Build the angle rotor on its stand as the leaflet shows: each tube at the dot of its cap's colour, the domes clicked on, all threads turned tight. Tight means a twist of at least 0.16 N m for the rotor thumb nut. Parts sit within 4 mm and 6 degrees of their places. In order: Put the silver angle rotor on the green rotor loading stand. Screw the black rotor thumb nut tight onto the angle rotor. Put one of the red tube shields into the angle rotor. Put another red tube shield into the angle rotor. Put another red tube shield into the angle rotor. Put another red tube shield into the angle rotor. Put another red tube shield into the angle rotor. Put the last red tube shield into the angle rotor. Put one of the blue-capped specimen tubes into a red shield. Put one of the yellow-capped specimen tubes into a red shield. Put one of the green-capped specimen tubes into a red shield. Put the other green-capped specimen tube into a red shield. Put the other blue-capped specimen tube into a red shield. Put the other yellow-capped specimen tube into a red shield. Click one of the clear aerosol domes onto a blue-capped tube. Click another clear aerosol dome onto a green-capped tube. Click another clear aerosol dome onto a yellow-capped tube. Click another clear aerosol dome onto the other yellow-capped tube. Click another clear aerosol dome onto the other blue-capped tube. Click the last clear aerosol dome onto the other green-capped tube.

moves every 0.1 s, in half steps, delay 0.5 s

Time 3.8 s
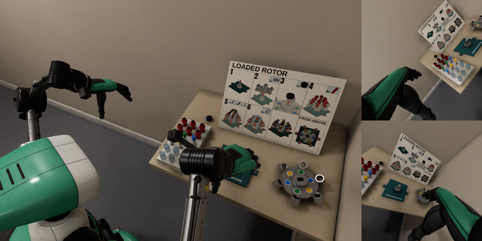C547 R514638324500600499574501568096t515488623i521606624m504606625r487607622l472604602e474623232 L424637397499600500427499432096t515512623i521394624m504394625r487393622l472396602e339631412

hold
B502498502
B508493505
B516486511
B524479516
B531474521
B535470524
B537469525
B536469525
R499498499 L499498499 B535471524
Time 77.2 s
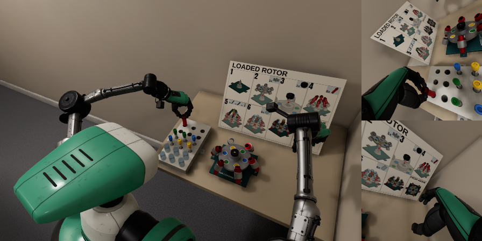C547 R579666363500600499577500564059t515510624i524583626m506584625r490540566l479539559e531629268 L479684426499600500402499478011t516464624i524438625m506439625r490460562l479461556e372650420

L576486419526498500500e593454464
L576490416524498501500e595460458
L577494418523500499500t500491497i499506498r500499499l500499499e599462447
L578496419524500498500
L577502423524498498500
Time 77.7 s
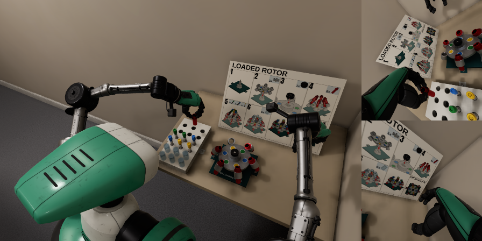C547 R579666363500600499577500564059t515510624i524583626m506584625r490540566l479539559e531629268 L493673411499599517403503477011t516464624i524439625m506439625r490459558l479460553e387638417

L571508428522498498500
L560514444517498499500
L545518463514500498500
L526522484510500499500
L512520498e512502490
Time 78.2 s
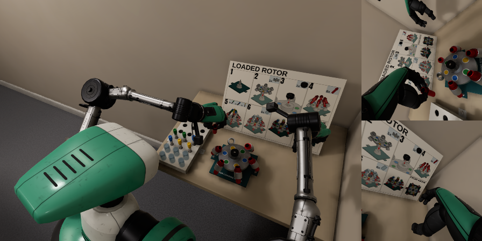C547 R579665363500600499577500564059t515510624i524583626m506584625r490540566l479539559e531629268 L512671392499593537403508477011t515464624i524439625m506439625r490458556l478458551e412628405

L504514505e502498496
Le499498498
hold
hold
hold
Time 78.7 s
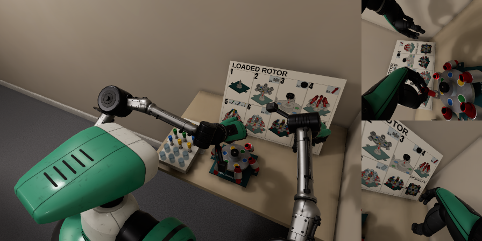C547 R579666363500600499577500564059t515510624i524583626m506584625r490540566l479539559e531629268 L526674380499586550403512477011t515465624i524439625m506439625r490458556l478458551e428628393

Lt501491497m500506497
hold
hold
L498504501506500498500
L495510504509502498500
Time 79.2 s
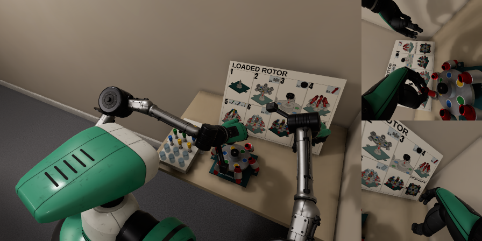C547 R579666363500600499577500564059t515510624i524583626m506584625r490540566l479539559e531629268 L526676381499586551403512477011t515465624i524439625m506439625r490458556l478458551e429628392

L496516508509502498500
L497522513
L500532518
L501536523
L501538523
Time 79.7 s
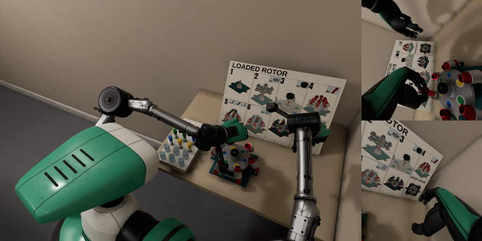C547 R579666363500600499577500564059t515510624i524583626m506584625r490540566l479539559e531629268 L526676381499586552403513478011t515465624i524439624m507439624r490458556l478458551e429628392

L499536521t501492498i499504499m500504498
L500526516t500497500i500501500m500501500
L501516510t500501500i500499500m500499500
Lt500501500i500499500m500499500
L498502501t500502500i500498500m500498500
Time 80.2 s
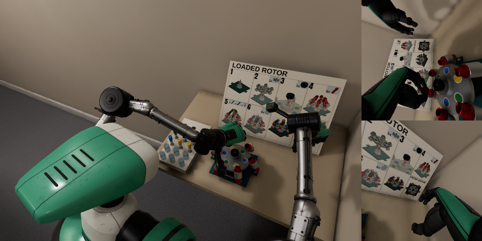C547 R579666363500600499577500564059t515510624i524583626m506584625r490540566l479539559e531629268 L526683385500584555403514479011t515465624i524439624m507439624r490458556l478458551e428630395

hold
hold
Li500501500
L499488493e501492494
L497472484497500500500e495482491
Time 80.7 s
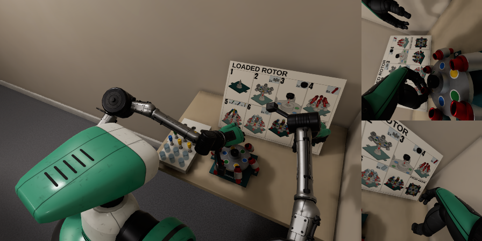C547 R579666363500600499577500564059t515510624i524583626m506584625r490540566l479539559e531629268 L526689388500584555403514479014t515467624i524438625m507438625r490458556l478458551e428633397

L480454485487498500500t500501500r500501501l500501501
L448446499474498500500t500502500i500499500r500503503l500500503
L419448518464498501500r500502506l500501503
L401460531460498499500l501503504e391502570
L394476539459498500500r500500503l501502504e382514567
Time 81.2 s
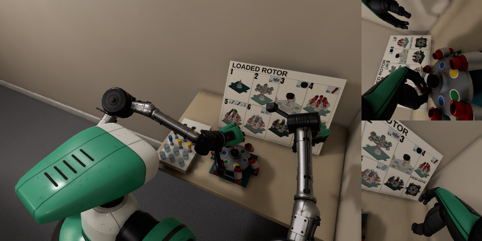C547 R579666363500600499577500564059t515510624i524583626m506584625r490540566l479539559e531629268 L526689388500584555403514479016t515468624i524437625m507437625r490458556l478458551e428632397

L392488543457498502500r500500502l500500502e378530563
L401506543459498500500r500500502l501500502e384542552
L414520540462498501500r500500502
L437532531470498502500r500500502l500500502
L466536518481498503500r500500502
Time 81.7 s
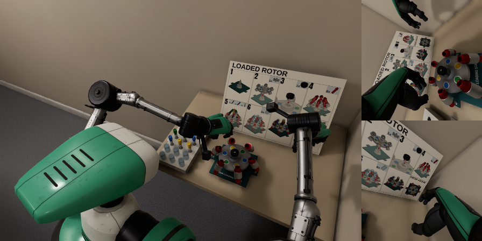C547 R579666363500600499577500564059t515510624i524583626m506584625r490540566l479539559e531629268 L512678388500594535404509475018t515470624i524437625m507437625r490460561l478460555e413630406

L487530506491500502500l500500501
L497516500
hold
hold
hold
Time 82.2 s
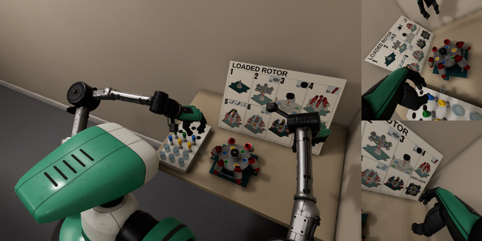C547 R579666363500600499577500564059t515510624i524583626m506584625r490540566l479539559e532629268 L490680397500600503404501471018t515470624i524437625m507437625r490460565l479461558e386639418

hold
L500506500
L501514502
L501522502
L500522500t500498500i500501500m500502500
L500518500t500496500i500503500m500504500
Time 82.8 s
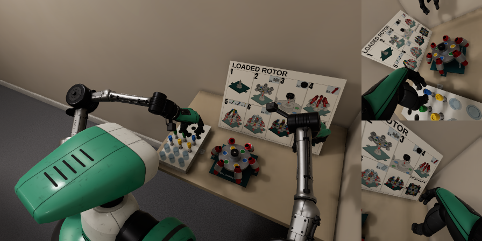C547 R579665363500600499577500564059t515510624i524583626m506584625r490540566l479539559e531629268 L488684397499600499404499471018t515470624i524437625m507437625r490460566l479461559e384642419

L500512500t500496500
L500508500t500496500i499503500m500504500
Lt500496500i499503500m500504500
Lt500501500i500503500m500499500
L500498500t500497499i500499500m499500500
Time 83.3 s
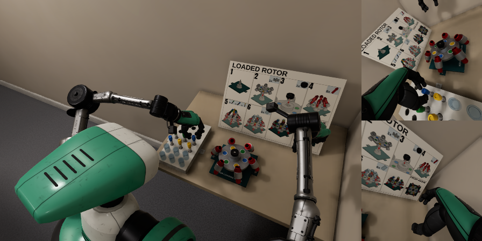C547 R579666363500600499577500564059t515510624i524583626m506584625r490540566l479539559e531629268 L488688397499600499404499471016t515469624i524437625m507438625r490460566l479461559e384643419

L500488500t501491497i499501499m499503499r500499498l500499498
L499472498t501490497i499502499r500500497l501500497
L499454498t501492498i499504499m500504498r500500497l501499497e499480493
L502442496501498502500r500500497l501499498e507470489
L520434486508496509500r500500497l500500498e540454480
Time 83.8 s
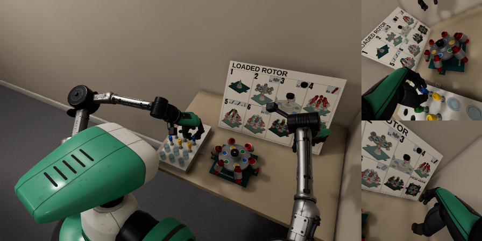C547 R579665363500600499577500564059t515510624i524583626m506584625r490540566l479539559e531629268 L488690397499600500404499471011t515467625i524441625m507441625r490460566l479461559e385644420

L544434471513496518500t500493498r500500497l500500498e581442466
L569442455516494526500t500492498i500505499r500500497l500500498
L585452445517494527500t500492497r500499497l500499498
L591466440520492527500t501490497i499505498m500504498l500499498
L591476440520492527500t501489496i499506498m500505498r500499498l500499498e639468395
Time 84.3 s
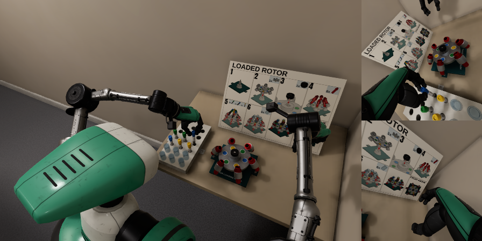C547 R579665363500600499577500564059t515510624i524583626m506584625r490540566l479539559e531629268 L489680397498600500404498470008t515464624i523440625m506442625r490460562l479460556e385641418

L591486440520494527500t501490497r500499498e635496387
L586494444518494524500l500499499e626516382
L569508455514494520500r499499499e600530396
L548516468510496515500
L521522485508498509500
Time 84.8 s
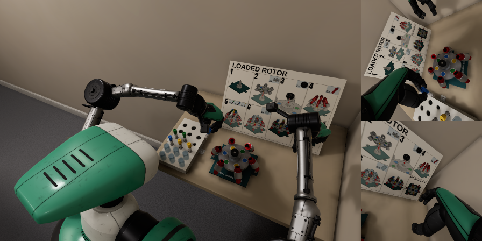C547 R579666363500600499577500564059t515510624i524583626m506584625r490540566l479539559e531629268 L507668386476596514408482464007t515463624i524440625m506442624r490459558l478459552e413628404

L505520496505500506500
L497514503
L498506501502500499500
hold
hold
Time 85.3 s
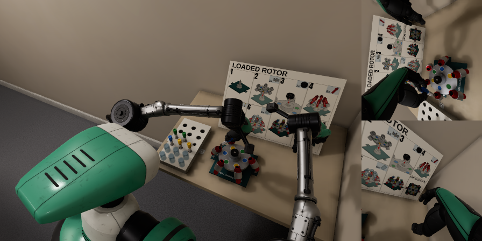C547 R579666363500600499577500564059t515510624i524583626m506584625r490540566l479539559e531630268 L523668375457587524415470457007t515463624i524440625m506442625r490458556l478458551e441631378

hold
hold
hold
L493502501498500494500
L488506502495500491500
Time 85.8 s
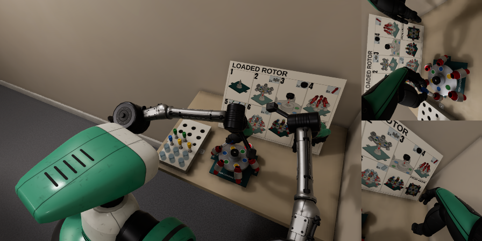C547 R579666363500600499577500564059t515510624i524583626m506584625r490540566l479539559e531629268 L523670376457586525415470456007t515463624i524440625m506442625r490458556l478458551e442632376

L485512504496500493500
L485522507
L482534510t502490497i498506498r500499500e486520540
L479542512
L477544514
L479540512t502492498i499505498m500503499
L484530508t500497499i500502499m500501499
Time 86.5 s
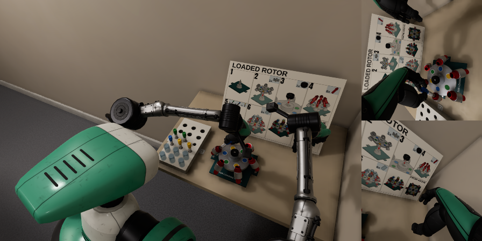C547 R579665363500600499577500564059t515510624i524583626m506584625r490540566l479539559e531629268 L521672376460589524414473457007t515463624i524440625m506442625r490458556l478458551e440631381

L489518506t500501500i500499500m500499500e493516519
Lt500501500i500499500m500499500
L497502500t500502500i500498500m500498500
Lt500502500i500498500m500497500
Lt500503500i500497500m500497500
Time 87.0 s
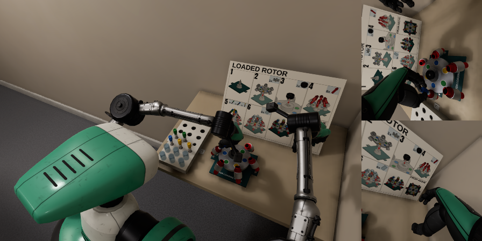C547 R579666363500600499577500564059t515510624i524583626m506584625r490540566l479539559e531629268 L517682379460589524414473457008t515464624i524440625m506442625r490457556l478458551e436635390

Li500498500r500501501l500500501
Lt500502500i500499500m500498500r500502503l501502503
L502498499t500502500i500501500r500502506l501503504
L507484496499502498500l500501504
L509468492497502497500m500499501l500500503
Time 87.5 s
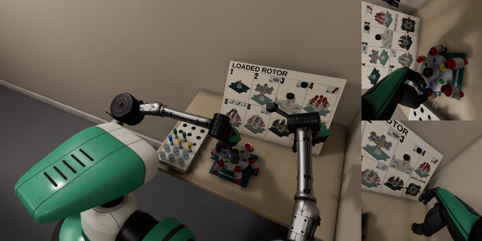C547 R579666363500600499577500564059t515510624i524583626m506584625r490540566l479539559e531629268 L515684379460589524414473457013t515466624i524438625m506439625r490457556l478458551e435637393

L486454499493504488500r500500502l500500503
L451452510486508480500r500500502
L415462526481512474500i500499500r500500502e391492594
L396480534478514474500r500500502l501500501e367510600
L390498537477514472500r500500502l501500501e355532595
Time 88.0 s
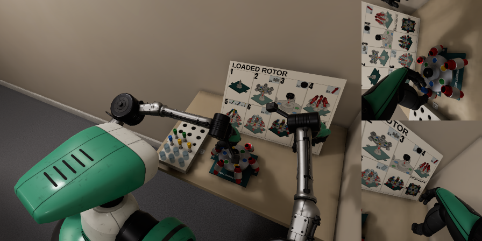C547 R579666363500600499577500564059t515510624i524583626m506584625r490540566l479539559e531629268 L516684379461589523414473457018t515470624i524437625m506437625r490460561l478460555e436637392

L393512534477514472500e349552581
L409524531480512475500e362556560
L427534525482510481500
L456538516487506487500
L480536507
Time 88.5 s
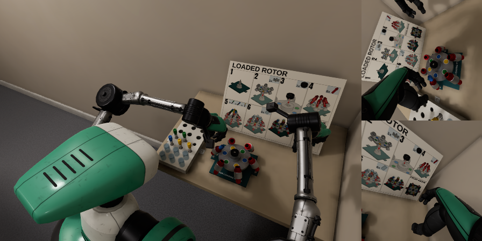C547 R579665363500600499577500564059t515510624i524583626m506584625r490540566l479539559e531629268 L503675382478596515407484467019t515470624i524436625m506436626r490460565l478460558e417635407

L496524501496502498500
L500510500
L500502500500500500500
hold
hold
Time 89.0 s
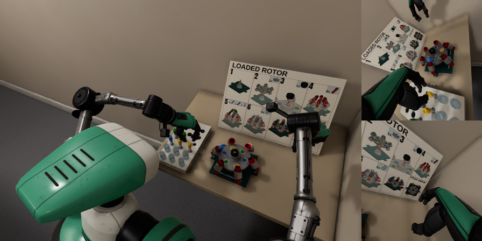C547 R579665363500600499577500564059t515510624i524583626m506584625r490540566l479539559e531630268 L484681388498600500403498477019t515470624i524436625m506436626r490460566l479460559e386648421

hold
L498506501
L498514501502500499500
L498520501
L500522500t500498500i500502500m500503500
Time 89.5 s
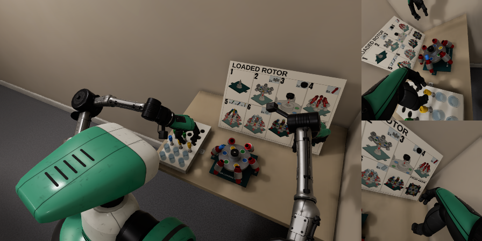C547 R579665363500600499577500564059t515510624i524583626m506584625r490540566l479539559e531630268 L483684388499600499402499478019t515470624i524436625m506436626r490460566l479460559e385650421

L502518499t500496500i500504500m500506500
L500514500t500496500i500504500
L500506500t500496500i500505500m500506499
Lt500496500i500505500m500506499
Lt500501500i500505500m500501500
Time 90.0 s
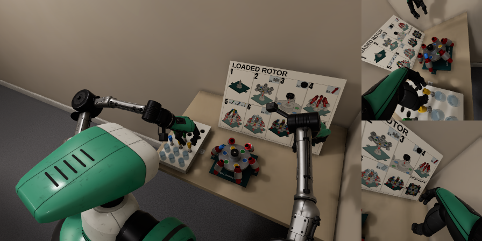C547 R579666363500600499577500564059t515510624i524583626m506584625r490540566l479539559e531630268 L483687389499600500402499478019t515470624i524436625m506436626r490460566l479460559e384651422

L500498500t501495498i499501499m500501499
L500488500t501489497i499502499m500503498r500500498l500500498
L499474498t502487496i499503498m500504498r500500497
L499456498t501491497r500500497l501500497
L503444497498500501500r500500497e509470492
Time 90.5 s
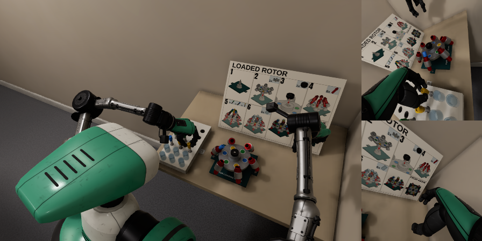C547 R579665363500600499577500564059t515510624i524583626m506584625r490540566l479539559e531630268 L483689389499600500402499478009t515467625i524442626m506443626r490460566l479460559e384653422

L525434492490500501500t501493498r500500497l501499498
L550430485479498499500r500500497l500500498
L578442474470498499500
L594454469467498501500r500499497l500500498
L603468464466498500500
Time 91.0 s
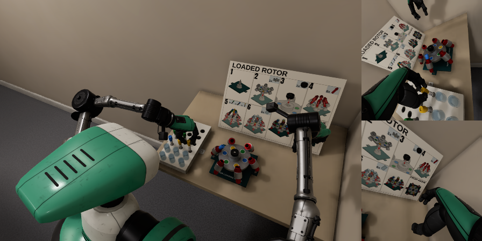C547 R579666363500600499577500564059t515510624i524583626m506584625r490540566l479539559e532630268 L483683388499600500402499478008t515465624i524441625m507443625r490460563l479460556e384651422

L604476463467498498500t501490497m499505498r500499498l500499498e589502473
L605488460467498498500t501489497i498505499r500499498e587504467
L599496459467498498500t501488496i498506498
L582510461473498499500r500499499l500499499
L558518467480498498500i499508498m500506498r499499499
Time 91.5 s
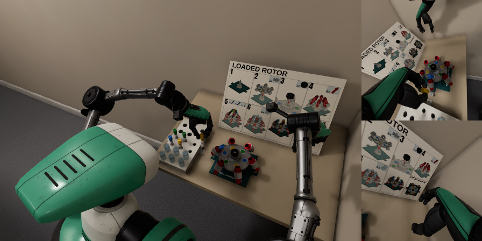C547 R579666363500600499577500564059t515510624i524583626m506584625r490540566l479539559e531630268 L500669383498598479403494477008t515465624i524441625m507443625r490459558l479460553e399646419

L532522476487498497500
L513520484490498498500
L502512490
hold
hold
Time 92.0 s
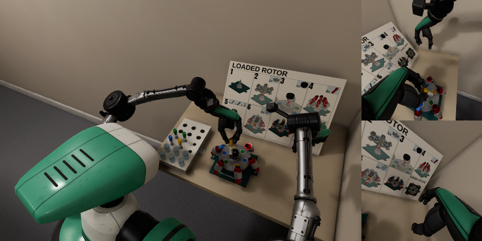C547 R579666363500600499577500564059t515510624i524583626m506584625r490540566l479539559e531629268 L524668372499589455403488478007t515464624i524441625m506443625r490458556l478459551e421648410

L500500500
hold
hold
hold
L498502501501496494500
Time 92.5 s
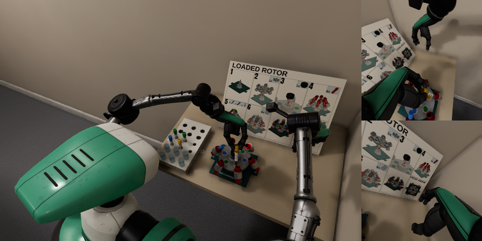C547 R579666363500600499577500564059t515510624i524583626m506584625r490540566l479539559e531629268 L527671369500586450403487478007t515464624i524441626m506444625r489458556l478458551e424652409

L497504503499494490500
L497504503498494488500
L497504500
L499512493
L500522487
L501534479
L500544474e497508503
L500546472e498510501
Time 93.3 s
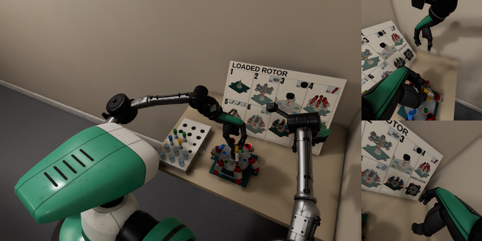C547 R579666363500600499577500564059t515510624i524583626m506584625r490540566l479539559e531629268 L527672369506586450403492475007t515464624i524441626m506444625r489458556l478458551e421653411

L500542474t501492498i499506498m500504498
L500532482t500497499i500502499m500501499
L501520489t500501500i500499500m500499500
L499508496t500501500i500498500m500499500
Lt500501500i499498500m500498500
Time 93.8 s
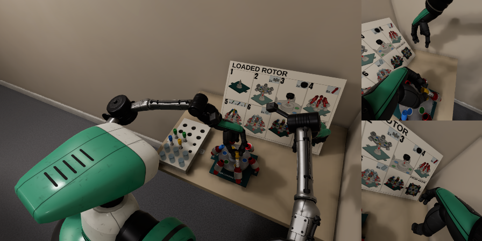C547 R579666363500600499577500564059t515510624i524583626m506584625r490540566l479539559e531629268 L527679365507586449403493475007t515464624i524441626m506444625r489458556l478458551e421656412

Lt500502500i500498500m500497500
Lt500504500i500496500m500496500
Lt500503500
Lm500496500r501502503l500500503
L499490506r500502506l501502505
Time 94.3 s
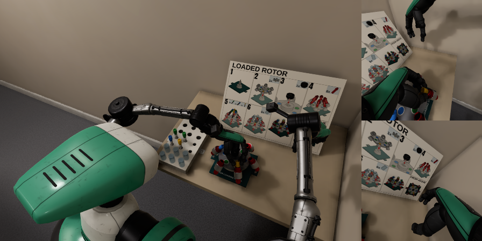C547 R579666363500600499577500564059t515510624i524583626m506584625r490540566l479539559e531629268 L527686361507586449403493475010t515466624i525440626m506443625r489458556l478458551e421658412

L499474514i499500500r500501505l501503504
L484460531506498501500l501502504
L462456548517498502500i500501500r500500502l500501504
L439460561524500504500r500500502l500500503e445466522
L423470567525500505500r500500502e432468525
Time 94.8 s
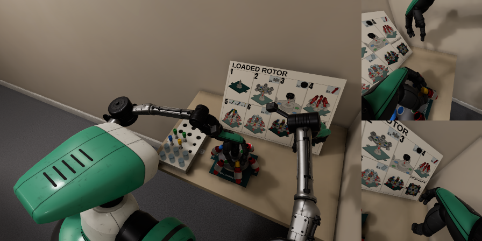C547 R579666363500600499577500564059t515510624i524583626m506584625r490540566l479539559e531629268 L526686361507586449403493475018t514470624i524436626m506438625r490458557l478458552e421658412

L416482568525500505500r500500502e422474526
L413488567527500504500r500500502
L412492566528500505500r500500502
L412496566526500507500
L413504564526498507500e418494511
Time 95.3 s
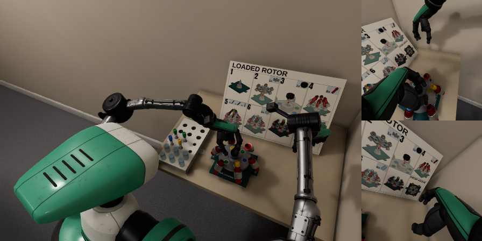C547 R579666363500600499577500564059t515510624i524583626m506584625r490540566l479539559e531629268 L520678370507590457404495474019t514470624i524436626m506436625r490460563l478461559e415653415

L412510563527498504500e414496506
L418518558525500505500
L429526549522500505500
L451532535517500504500
L474534519511500504500
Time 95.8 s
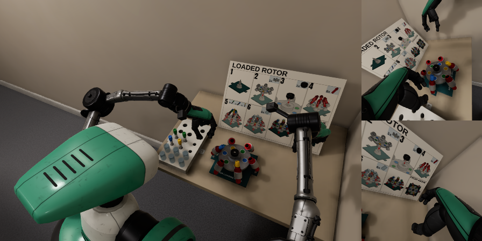C547 R579665363500600499577500564059t515510624i524583626m506584625r490540566l479539559e531629268 L498675388503598478404497472019t514470624i524436626m506436625r490460566l478461559e395649420

L492528506
hold
L500504500
hold
L499500498
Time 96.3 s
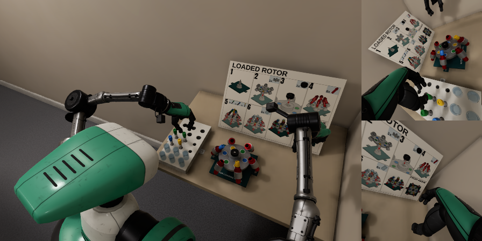C547 R579665363500600499577500564059t515510624i524583626m506584625r490540566l479539559e531629268 L480680402500600498404500471019t514470624i524436626m506436625r490460566l478461559e377651421

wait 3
L502506499
L502514499
L500520497
L499522498t501498501i500504500m500503500
L500518500t501496501i500506500m500505500
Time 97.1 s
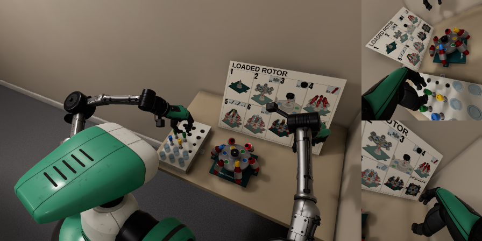C547 R579666363500600499577500564059t515510624i524583626m506584625r490540566l479539559e531629268 L478684403499600500404499471019t514470624i524436626m506436625r490460566l478461559e375652421

L500514500t500495500i500507500m500505500
Lt500494500i500507500m500505500
Lt500499500i500504500m500505500
Lt501495499i499503499m500502499
L500498500t501489496i498504497m500503497r500500498l501500498
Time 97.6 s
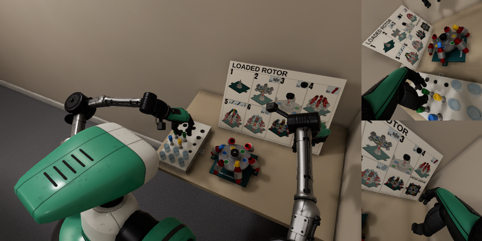C547 R579666363500600499577500564059t515510624i524583626m506584625r490540566l479539559e531629268 L479688403499600500404499471016t515469625i524439626m506438625r490460566l478461559e375654422

L500488500t502484494i498506497m500504497r500500497
L500472500t501486495m500505497r500500497l501499497
L499456498t501488496r500500497e500480497
L502448496498502501500i498508497m500506497r500500497l501500498e509472495
L526446484494510505500r500500497l500500498
